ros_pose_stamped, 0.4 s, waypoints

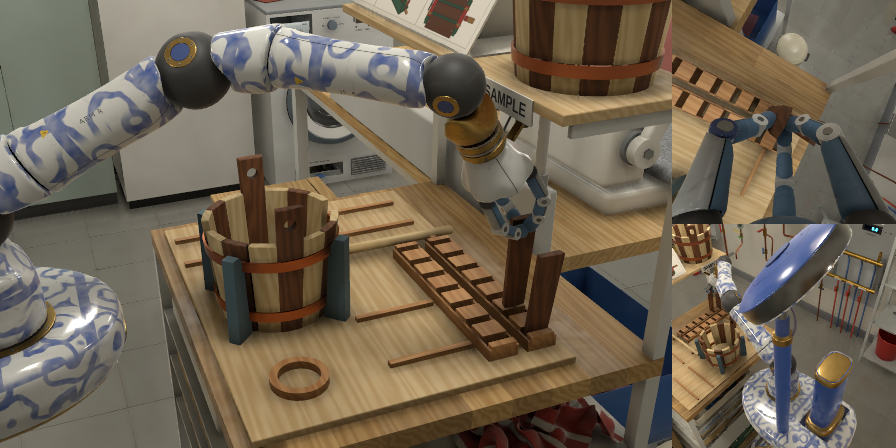R 747 -201 1074, 51 10 -85, 0 -99 -12, 5, tips 0 -19 146, 6 4 145, -5 4 146. Base. Camera 171 -1031 1565, 31 84 -44, 93 -36 -2
pose: {position: {x: 0.7474, y: -0.2011, z: 1.0744}, orientation: {x: -0.963, y: 0.015, z: -0.263, w: 0.056}}
gripper: {position: 0.0053}
thumb: {thumb_x: 0.0000, thumb_y: -0.0186, thumb_z: 0.1460}
index: {index_x: 0.0058, index_y: 0.0042, index_z: 0.1452}
middle: {middle_x: -0.0051, middle_y: 0.0036, middle_z: 0.1455}
base: {forward: 0.0000, left: 0.0000, turn_left: 0.000}

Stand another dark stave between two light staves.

pose: {position: {x: 0.7358, y: -0.1551, z: 1.0781}, orientation: {x: -0.964, y: -0.029, z: -0.261, w: 0.038}}
gripper: {position: 0.0049}
thumb: {thumb_x: 0.0000, thumb_y: -0.0028, thumb_z: 0.1383}
index: {index_x: -0.0116, index_y: -0.0065, index_z: 0.1328}
middle: {middle_x: 0.0130, middle_y: -0.0074, middle_z: 0.1317}
base: {forward: 0.0000, left: 0.0001, turn_left: 0.000}
